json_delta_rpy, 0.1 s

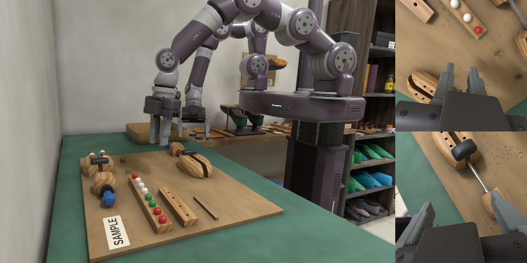R 363 -140 87, 25 59 -77, 92 -39 -1, 94. L 562 46 128, 10 0 -99, 56 -83 6, 25. Base. Camera 778 733 298, -43 -88 -19, -90 44 3

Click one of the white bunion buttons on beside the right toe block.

{"left": {"position": {"x": 18.6, "y": 11.2, "z": -6.6}, "rotation": {"roll": 1.0, "pitch": -0.6, "yaw": -7.4}}}
